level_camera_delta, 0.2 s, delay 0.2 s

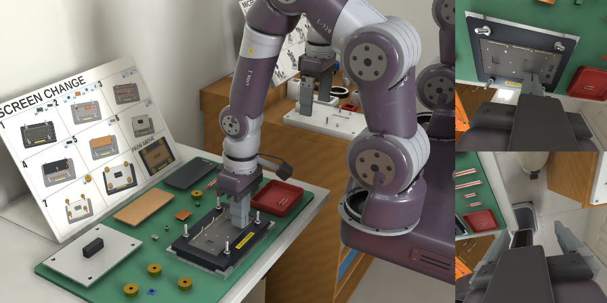R 216 506 1210, 0 100 0, 54 0 84, 94. L 29 627 895, 0 100 0, 53 -1 85, 2. Base. Camera 682, 0 47 88, 100 -1 0

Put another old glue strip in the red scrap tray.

R500500500500500500500 L515453528500500501502 B500500500
